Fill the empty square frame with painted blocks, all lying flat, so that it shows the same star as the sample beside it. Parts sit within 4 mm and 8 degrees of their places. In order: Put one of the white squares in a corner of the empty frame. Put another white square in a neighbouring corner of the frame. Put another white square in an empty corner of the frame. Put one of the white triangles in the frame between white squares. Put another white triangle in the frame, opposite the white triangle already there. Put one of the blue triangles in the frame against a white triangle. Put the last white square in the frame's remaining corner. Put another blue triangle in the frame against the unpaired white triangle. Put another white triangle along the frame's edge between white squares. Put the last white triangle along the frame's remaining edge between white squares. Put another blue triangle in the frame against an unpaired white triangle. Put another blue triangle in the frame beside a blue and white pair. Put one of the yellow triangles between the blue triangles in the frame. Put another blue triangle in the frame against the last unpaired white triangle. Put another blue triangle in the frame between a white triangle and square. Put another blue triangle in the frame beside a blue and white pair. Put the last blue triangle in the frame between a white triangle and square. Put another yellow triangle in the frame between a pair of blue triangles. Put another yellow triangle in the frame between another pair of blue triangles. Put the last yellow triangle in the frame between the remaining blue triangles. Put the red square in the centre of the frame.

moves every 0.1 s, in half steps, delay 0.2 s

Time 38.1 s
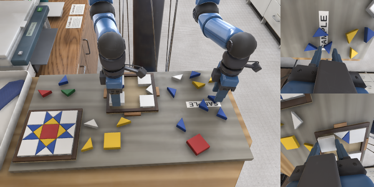C551 R482653369500600500494500600053e465614445 L575655375500600500509500600037e569616452

R500506500 L500508500
R500512500 L500516500
R498516500 L500520500
R500518500 L500520500
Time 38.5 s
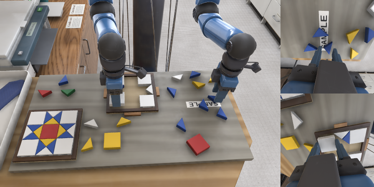C551 R482654369500600500494500600053e465614445 L575656375500600500509500600037e569616452

R500514500 L500516500
R498506500 L500508500
R498502500
hold
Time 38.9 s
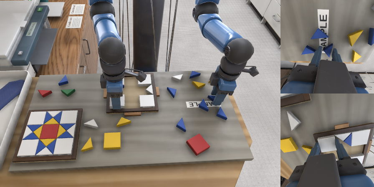C551 R482657369500600500494500600053e465615446 L575660375500600500509500600037e569616453

R500500500500500500510 L500500500500500500486
R500500500500500500506
hold
hold
R500500500
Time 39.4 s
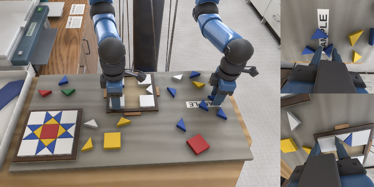C551 R482657369500600500494500600059e465615446 L575661375500600500509500600037e569616453

hold
hold
hold
hold
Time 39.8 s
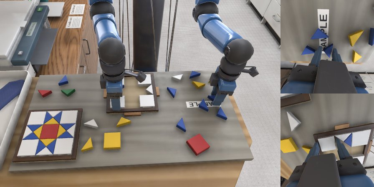C551 R482658369500600500494500600059e465615446 L575661375500600500509500600037e569616453

hold
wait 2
R500490500 L500482500
R500482500 L496466501
R496480497500502500500 L484462502
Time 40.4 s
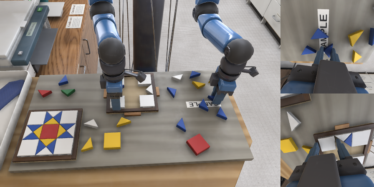C551 R482658369500600500494500600059e465615446 L575661375500600500509500600026e569616453

R490484489500504500477 L469468506500498500500
R481488480500508500500 L439478512500496500500
R472494471500512500500 L409488516500494500500
R467496466500514500500 L392494519500492500500
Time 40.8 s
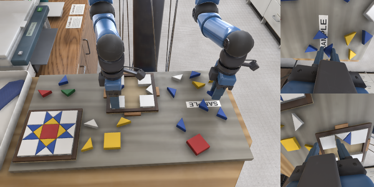C551 R481654368500600500496500600059e465614444 L571653376500600500509500600026e568616453

R465498462500516500500 L382498522500492500500
R464500460500516500500 L380500524500492502500
R465500462500516500500 L380502522500492502500
R467500462500516500500 L380502522500492502500
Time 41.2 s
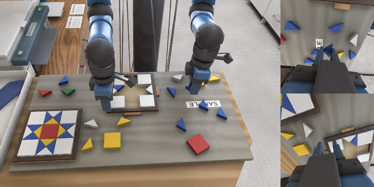C551 R474653361500600500506500600036e464612438 L549652380501600499504501600026e564617455

R467502462498516500500 L382502522500492502500
R469506466498514500500 L395504518500492502500
R474508473500510500500 L413506516500494502500
R481508482500506500500 L439506512502496502500
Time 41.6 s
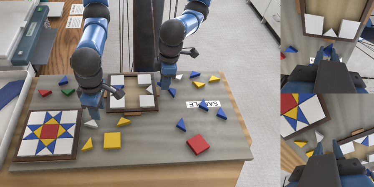C551 R467653353500600500517500599036e462609431 L526652384501600499498501600026e558616453

R490506489498504500500 L465504507
L484502502500498500500
hold
hold
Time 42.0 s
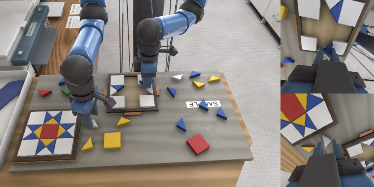C551 R462655348500600500524500597036e460607427 L508653387500600500494500600026e553615450

hold
hold
R500506502 L500504500
R503514504502502500500 L500512502
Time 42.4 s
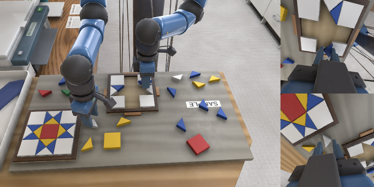C551 R462655348500600499524500597036e460607427 L508653388500600500494500600026e553615450

R503520504 L502516502
R502520502500500500500 L502516500
R500516500 L502512500
R500510500 L500508502
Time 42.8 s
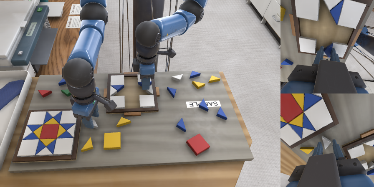C551 R462659348500600500525500597036e460607427 L508656388500600500494500600026e553615450

hold
R500500500
R500500500500500500486 L500500500500500500510
L500500500500500500506
hold
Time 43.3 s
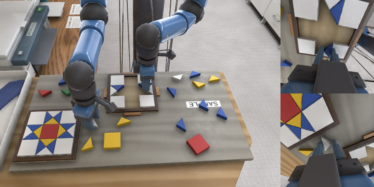C551 R462661348500600500525500597036e461608428 L508657388500600500494500600026e554615451

hold
hold
hold
hold
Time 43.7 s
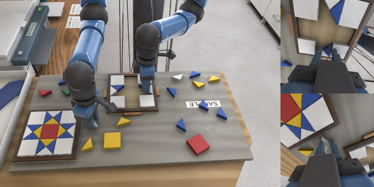C551 R462661348500600500525500597025e461608427 L508657388500600500494500600032e554615451

hold
R500482500 L502492502
R502464502 L502484502
R511460509500496500500 L513480504500498500500
R526468517500492500500 L528482510500494500505
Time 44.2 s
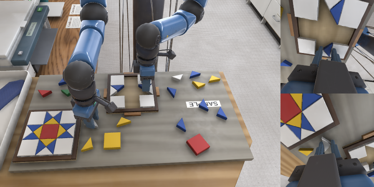C551 R462659348500600500525500597025e460608427 L508657388500600500494500600032e554615451

R552478529500486500500 L554488523500488500500
R574486543500482500500 L577494532500484500500
R592494552500478500500 L594498540500482500500
R596500554500474500500 L599500543500480500500
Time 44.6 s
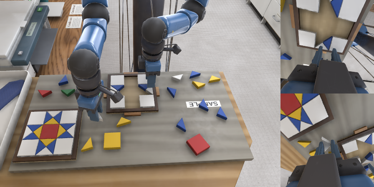C551 R468652351500600500519500598025e463609430 L514653390500600500489500599037e557616454

R585504549502476500500 L588506539500482500500
R570506541502482500500 L573510531500484500500
R548508526500488500500 L549510520500488498500
R526506515500492498500 L528508512500494498500
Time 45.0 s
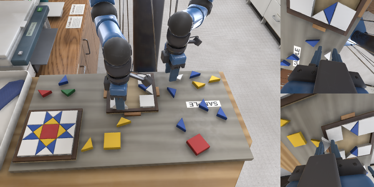C551 R486652361500600499503501600025e468612438 L533653398499600500476500597037e567618468

R511504507 L513504504
hold
L500500500
R500498500
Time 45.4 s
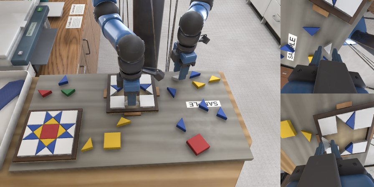C551 R495653367500600500494500600025e470612440 L542655402500600500469500595037e569618474

hold
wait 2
R502508500 L500508500
R502518500 L500516502
R500524502 L500520502
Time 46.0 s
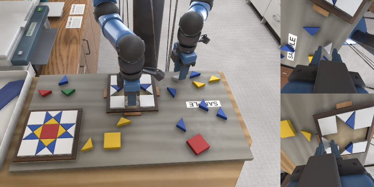C551 R496653367500600500494500600025e470612440 L543655402500600500469500595037e569618474

R500524502500498500500 L500520502
R500518500 L500514500
R500512498500500500500 L500508500
L500504500
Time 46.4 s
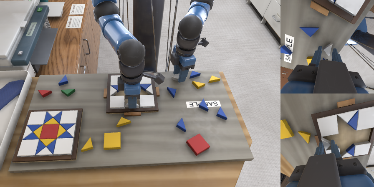C551 R496658367500600500494500600025e470613441 L543659402500600500469500595037e570618475

hold
R502502498 L500500498
R502502498500500500510 L500500498500500500486
R500500498500500500506
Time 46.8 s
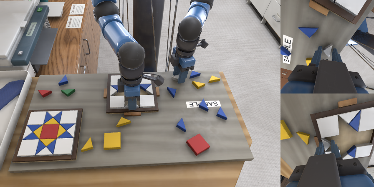C551 R496659367500600500494500600025e470613441 L543661402500600500469500595037e570618476

R500500500
hold
R500500500
hold
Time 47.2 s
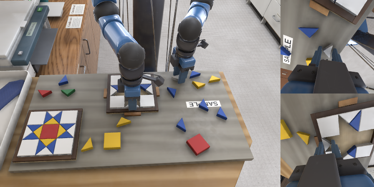C551 R496659367500600500494500600035e470613441 L543661402500600500469500595037e570618476

hold
hold
hold
hold
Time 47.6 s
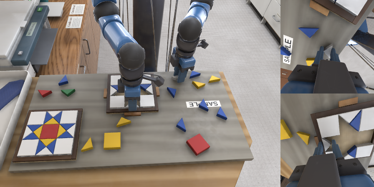C551 R496659366500600500494500600031e470613441 L543661402500600500469500595026e570618476

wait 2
R500488500 L500482502
R498476500 L498466500
R484472500500492500500 L490462499
R464476503500482500540 L478468499500504500500
R432482503500464500540 L453478498500508500500
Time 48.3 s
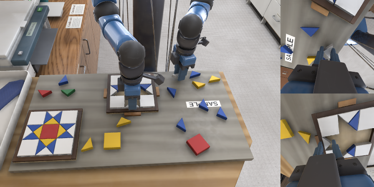C551 R496657366500600500494500600031e470613441 L543657402500600500469500595026e569618475

R402488505500448500540 L433488497498510500500
R380494508500440500540 L419494497500512500500
R370496507500434502540 L413498498500512502500
R366498508500432502500 L411500498502512502500
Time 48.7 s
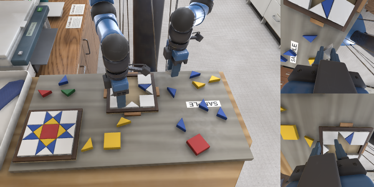C551 R482653367500600500468500595054e465614443 L533652402500600499474501597026e567618470

R366496508500430502500 L413500498502512500500
R368496506500430502500 L413500496502512500500
R370496505500432502500 L415500495500512502500
R384498505500440502500 L423502496500512502500
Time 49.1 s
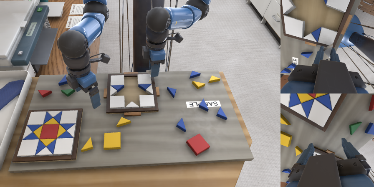C551 R453652369501600500425501567094e458615446 L514652401501600500483500599026e560617461

R404498505500452502500 L437506498500510502500
R434498505500466502500 L458506500500506502500
R460496501500480502500 L476502499500504500500
R484498500500490502500 L490500499
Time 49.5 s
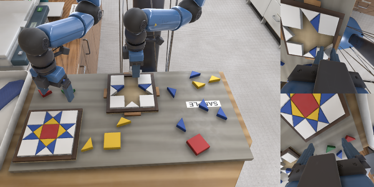C551 R428651370501600500404501527094e451614444 L497653400500600500492500600026e552615454

hold
R500500500
hold
hold
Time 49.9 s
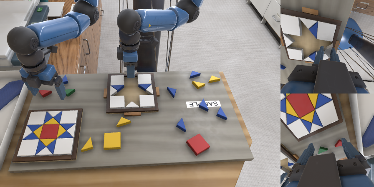C551 R422651370500600500402500518094e449613443 L493653400500600500494500600026e550615453

L500508500
L500518500
L500524500
L502524502
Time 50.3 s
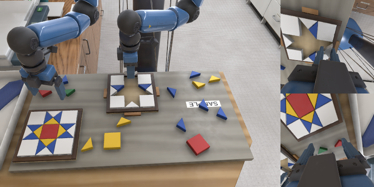C551 R422651370500600500402500518094e449613443 L493654400500600500494500600026e550615453

L500518502498500502500
L500510502498500500510
L500504502500500500506
hold
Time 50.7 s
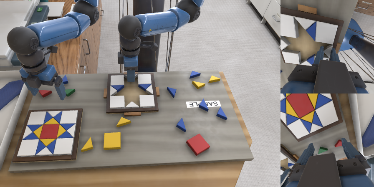C551 R422651370500600500402500518094e449613443 L493659400500600500494500600026e551615454

hold
L500500500
hold
hold
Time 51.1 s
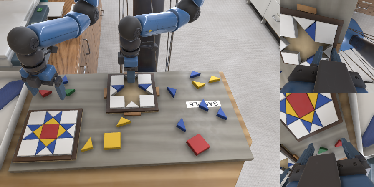C551 R422651370500600500402500518094e449613443 L494659400500600500494500600032e551615454

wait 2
L500488500
R502500500500500500460 L502476500
R516500498500500500460 L508472501500498500500
R535500493500498500460 L519476504500496500505
R569502487500494500460 L539484507500494500500
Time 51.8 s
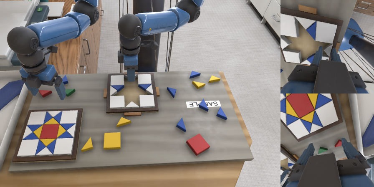C551 R422651370500600500402500518094e449613443 L494657400500600500494500600032e551615454

R598502481500492500460 L556492509500492500500
R618502476500490500473 L568498509500492500500
R628504473500490500500 L574498510500490500500
R630504473500490500500 L574500510500490500500
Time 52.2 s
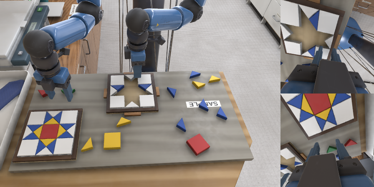C551 R433652368500600500401500515056e454614443 L500653401500600500490500600032e555616457

R630504475500490498500 L572500511500490498500
R630506475500490498500 L572500511500490498500
R630504473500490498500 L574500510500490500500
R631504472500490498500 L574502510500488500500
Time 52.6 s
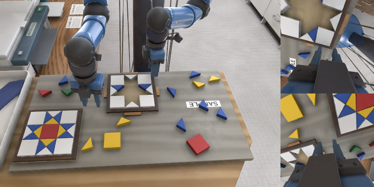C551 R465653362499600500400499506036e461613439 L518653404499600500482500598037e564618465

R631504472500490498500 L574502510500488498500
R631502472500490500500 L574500510500490498500
R631502472500490500500 L572500511500490498500
R630504473500490498500 L572504509500490498500
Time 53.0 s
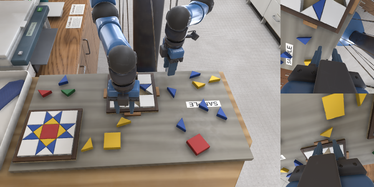C551 R493654356500600500400500499036e471608431 L534653406499600500473500596037e570618474

R628504473498490498500 L572506509500490500500
R614502475498490498500 L564506510502490500500
R592500480500492498500 L551506507500492498500
R563500486500494498500 L535506505500496498500
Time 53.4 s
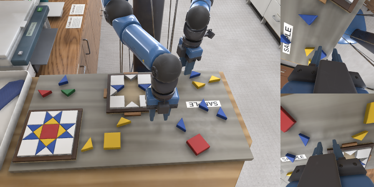C551 R522655350499600500400499491036e485599420 L550654408499600500466500594037e571617482

R537498491 L521504503
R516498496 L508502501500498498500
hold
R500500498 L500500502500500500500
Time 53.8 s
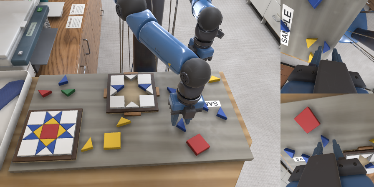C551 R537656347499600500401499486036e495590414 L559655409499600500463500593037e570616486

hold
hold
hold
R500506502
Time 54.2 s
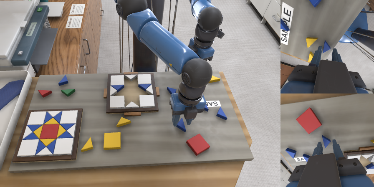C551 R538656346500600500401500486036e495589414 L559655409500600500462500593037e570616486

R499514504
R498520502
R500520500
R502514500
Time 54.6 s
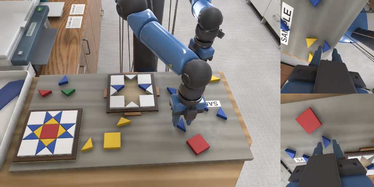C551 R538657347500600500401500486036e495589414 L559655409500600500462500593037e570616486

R500510500
hold
hold
R500500502500500500486
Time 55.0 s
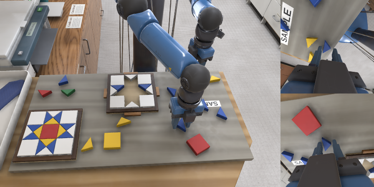C551 R538661347500600500401500486036e495589413 L559655409500600500462500593037e570616486

hold
hold
hold
hold
hold
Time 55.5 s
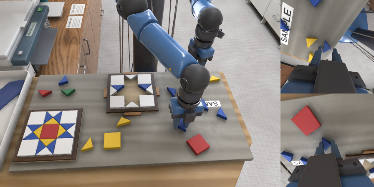C551 R538661347500600500401500486026e495589413 L559655409500600500462500593037e570616486

R500482500
R498464500
R489460506
R476466515500502500500
R455478528500504500500
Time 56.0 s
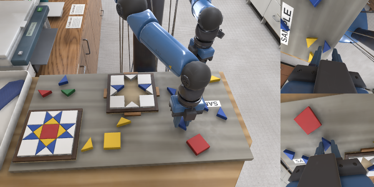C551 R538657347500600500401500486025e495590414 L559655409500600500462500593037e570616486

R435488539
R420496547502504500500
R414500552502506500500
R410502554
